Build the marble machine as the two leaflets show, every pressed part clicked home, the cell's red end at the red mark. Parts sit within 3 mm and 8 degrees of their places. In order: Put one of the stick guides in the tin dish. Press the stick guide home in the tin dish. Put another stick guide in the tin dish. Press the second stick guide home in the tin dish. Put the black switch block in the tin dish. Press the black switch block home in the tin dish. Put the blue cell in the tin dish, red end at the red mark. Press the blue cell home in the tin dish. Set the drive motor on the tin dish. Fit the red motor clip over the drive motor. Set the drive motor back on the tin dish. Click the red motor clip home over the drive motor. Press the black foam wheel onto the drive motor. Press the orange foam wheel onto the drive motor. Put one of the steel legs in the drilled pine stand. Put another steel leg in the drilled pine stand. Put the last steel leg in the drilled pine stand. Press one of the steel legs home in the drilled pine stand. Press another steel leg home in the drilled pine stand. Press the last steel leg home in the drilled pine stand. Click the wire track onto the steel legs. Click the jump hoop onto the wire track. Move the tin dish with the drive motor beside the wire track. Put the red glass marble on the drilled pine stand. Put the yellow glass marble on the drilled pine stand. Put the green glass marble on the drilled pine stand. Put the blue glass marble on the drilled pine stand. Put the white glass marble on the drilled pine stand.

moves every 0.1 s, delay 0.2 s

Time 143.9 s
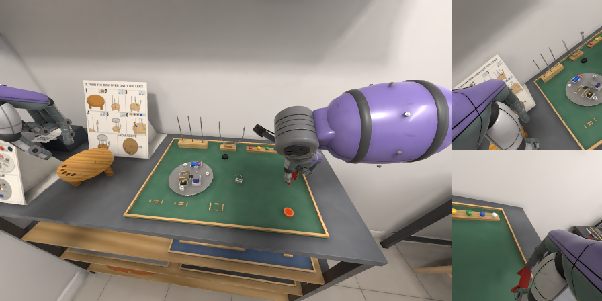C539 R544579328501600500568500573017t515526624i516569625m507545563r490543556e596512286 L418540312500600500485500401016t515475624i515431626m507456574r490460566e375524232 E500539

R465500504500464501500e500499500
R465501505500464501500e499501501
R464501505500464501500e498502502
R464500505501464501500e498501502
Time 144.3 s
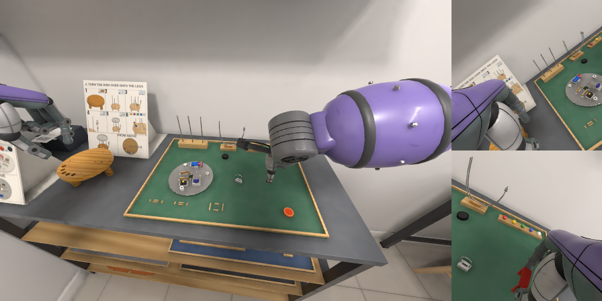C539 R531579329501600500527500596017t515526624i516569625m507545563r489543556e594511286 L418540311500600500485500401016t515475624i515431626m507456574r490460566e375524232 E500539

R465500505500464501500e496501503
R465500505500464501500e493503505
R465500505500464501500e492502506
R465500505500464501500e488501508
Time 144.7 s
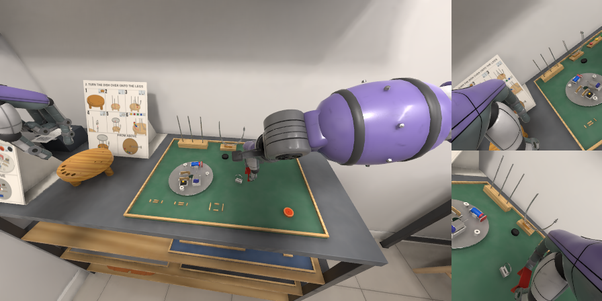C539 R515579332501600500472500596017t515526624i516569625m507545563r489543556e592512288 L418540312500600500485500401016t515475624i515431626m507456574r490460566e375524232 E500539

R465500505500464501500e483499510
R465501505500464501500
R464500506500464501500
R464501506500465501500
